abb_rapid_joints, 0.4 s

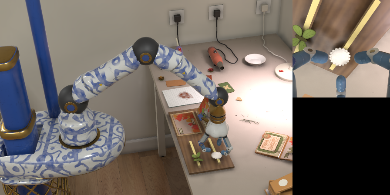R joints 2 49 3 87 -4 44 -8, 591 0 52, 0 0 -100, 98 18 0, 49, tips 0 -32 133, 28 16 133, -28 16 133. Torso joints 498. Base. Camera 400 -1491 1292, -4 84 -55, 100 1 -6
MoveAbsJ [2.5,49.3,3.5,86.6,-3.6,44.1,-7.9], vmax, fine, tool0;
g_MoveTo 48.5;
Set_thumb [0.0,-32.3,133.2];
Set_index [27.7,16.3,132.9];
Set_middle [-28.1,16.0,133.2];
Set_torso [497.8];
Set_base [0.0,0.0,0.0];

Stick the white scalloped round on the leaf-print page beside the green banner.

MoveAbsJ [2.8,51.7,3.4,86.6,-3.7,41.7,-8.2], vmax, fine, tool0;
Set_thumb [0.0,-32.9,134.0];
Set_index [27.2,16.0,133.0];
Set_middle [-28.2,15.9,133.1];
